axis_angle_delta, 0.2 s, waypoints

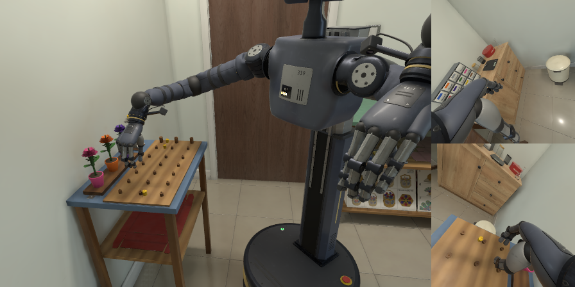R 602 -281 119, 2 2 -100, 79 62 3, 33, tips 15 23 124, 24 71 126, 6 72 125, -10 40 66, -22 39 59. L 423 440 360, 0 0 -100, -100 0 0, 96, tips 15 12 123, 21 -106 124, 4 -106 125, -13 -107 122, -28 -104 102. Base. Camera 803 624 588, -46 -78 -43, -85 53 -5

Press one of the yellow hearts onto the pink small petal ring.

right position: 0.3 4.1 -2.5; rotation: 0.03 -0.03 1.00 11.0; gripper: 3.0; thumb: 0.0 0.1 0.0; index: 0.0 -0.3 0.0; middle: 0.0 -0.3 0.0; ring: 0.0 0.0 0.1; little: 0.0 -0.1 -0.1
left position: 0.0 0.0 0.0
base: 0.0 0.0 0.0
